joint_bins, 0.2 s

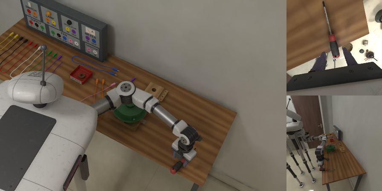R joints 32 99 90 85 81 91 87, 393 -554 78, 0 0 -100, -41 -91 0, 54. Torso joints 553. Base. Camera -461 -525 1569, 61 14 -78, 32 -94 8

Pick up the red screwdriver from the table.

128 128 128 128 128 128 128 125 128 128 128 128
